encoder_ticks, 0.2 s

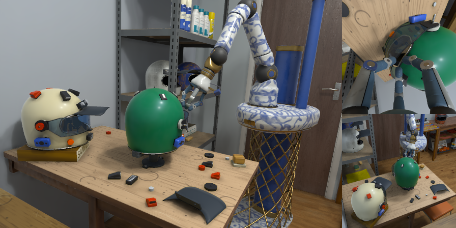R joints 33 22 32 125 107 -24 -100, 533 -88 247, 44 -24 -87, 83 -28 49, 19, tips 0 -16 147, 15 8 146, -17 9 147. Torso joints 588. Base. Camera 1253 650 429, -63 -74 -21, -77 64 5
2418,2299,2414,3468,3266,1776,912,19,0,-16,147,15,8,146,-17,9,147,588,0,0,2048

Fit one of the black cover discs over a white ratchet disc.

2430,2288,2428,3466,3300,1770,880,16,0,-16,147,14,8,146,-14,8,146,588,0,0,2048
